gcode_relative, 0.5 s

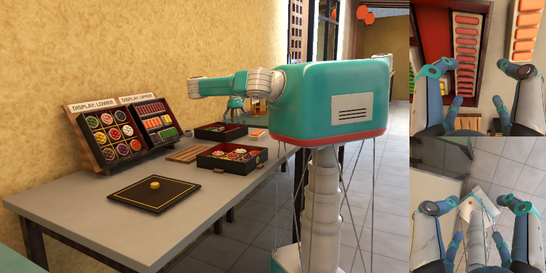R 327 -271 893, 0 -1 -100, -99 -10 0, 80, tips 0 -47 123, 47 0 123, 0 46 123, -46 0 123. L 473 171 876, -1 0 -100, -15 -99 0, 81, tips 0 48 123, 48 0 123, 0 -47 122, -47 0 123. Base. Camera -928 861 1188, 91 -34 -24, -35 -93 -4

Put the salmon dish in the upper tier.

T1 G91 G1 X0.0 Y0.0 Z0.0 A0.0 B0.0 C0.0 S79.2
T2 G91 G1 X-27.5 Y-100.7 Z-18.3 A-0.2 B0.0 C3.8 S81.2
